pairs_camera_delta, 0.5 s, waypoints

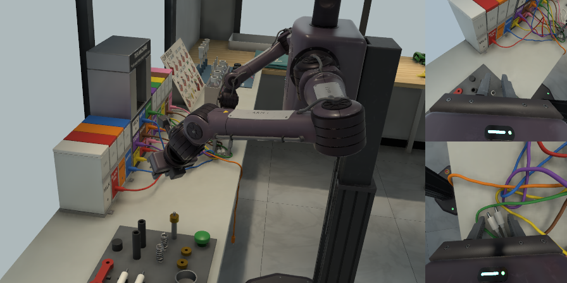R 36 36 1843, -14 99 4, -97 -14 19, 50. L -136 84 1200, -38 40 83, 85 -19 49, 24. Base. Camera 1620, 5 -90 -44

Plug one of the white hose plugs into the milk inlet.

R: position x=+1 y=-1 z=+4 rotation rx=+0.8 ry=-15.9 rz=-7.7 grip=-1 | L: position x=+0 y=+0 z=+0 rotation rx=+0.1 ry=+0.0 rz=+0.0 | base forward=+0 left=+0 turn_left=+0.0
